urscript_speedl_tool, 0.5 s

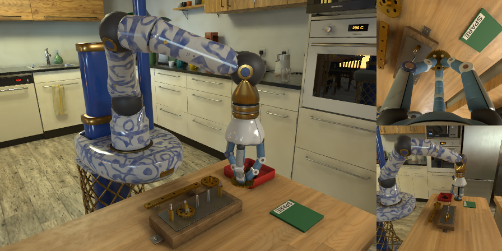R 125 326 598, 0 100 0, 61 -1 -79, 9, tips 0 -14 146, 11 6 146, -10 5 147. Base. Camera 1288, -1 31 95, 100 2 0

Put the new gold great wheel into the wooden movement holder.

speedl(in_tool([-0.105, -0.106, 0.021, 0.00, 0.00, 0.00]), a=5)
rq_move(255)
set_thumb([0.000, 0.000, 0.000])
set_index([0.000, 0.000, 0.000])
set_middle([0.000, 0.000, 0.000])
set_base([0.000, 0.000, 0.000])
